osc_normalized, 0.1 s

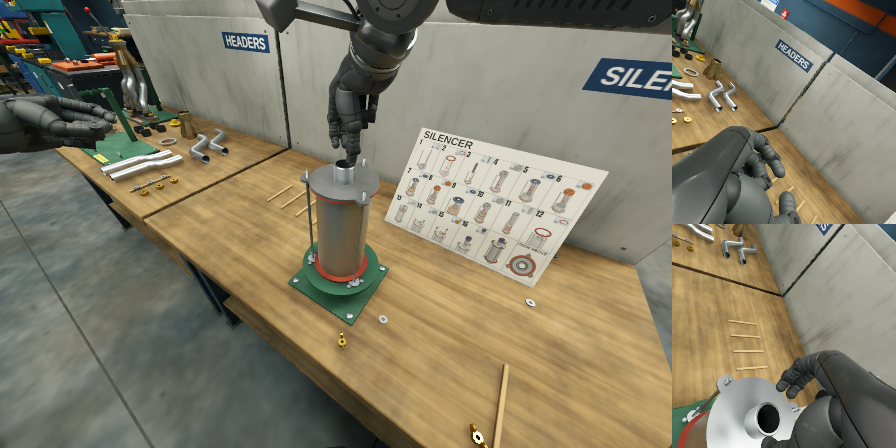R 534 -55 346, 2 -1 -100, 99 15 2, 49, tips 15 15 124, 24 78 125, 7 79 126, -10 40 66, -22 39 59. L 591 312 366, 32 -88 -34, -94 -34 0, 7, tips 18 -31 107, 18 -63 108, 7 -44 74, -10 -40 66, -22 -39 59. Base. Head -5 31. Camera 171 -6 504, 75 -8 -66, -9 -100 2

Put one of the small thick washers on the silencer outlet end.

[-0.001, 0.000, 0.023, 0.000, 0.000, 0.000, -0.02, 0.000, 0.000, 0.000, 0.000, 0.000, 0.000, 0.000, 0.000, 0.000, 0.000, 0.000, 0.000, 0.000, 0.000, 0.000, 0.000, 0.000, 0.000, 0.000, 0.000, 0.000, 0.84, 0.000, 0.000, 0.000, 0.000, 0.000, 0.000, 0.000, 0.000, 0.000, 0.000, 0.000, 0.000, 0.000, 0.000, 0.000, 0.000, 0.000, 0.000, 0.000, 0.000]
